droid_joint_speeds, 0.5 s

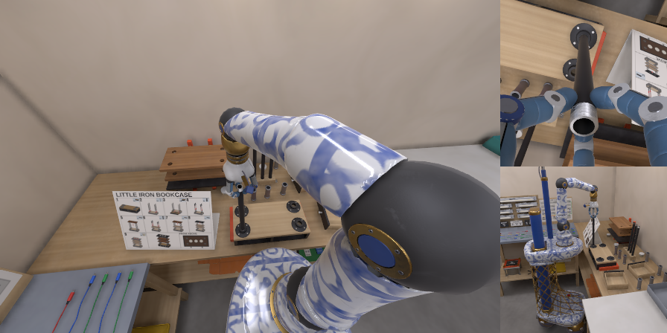R joints -18 -4 7 114 1 70 -50, 356 143 1152, -1 0 -100, 26 97 0, 14, tips 0 -15 145, 13 7 145, -13 8 145. Torso joints 583. Base. Head -6 46. Camera 20 143 1609, 70 -7 -72, -10 -100 0

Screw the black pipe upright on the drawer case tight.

[0.08, 0.00, 0.08, 0.00, 0.00, 0.00, 2.02, 0.82, 0.000, 0.000, 0.000, 0.000, 0.000, 0.000, 0.000, 0.000, 0.000, 0.000, 0.000, 0.000, 0.000, 0.00, 0.00]
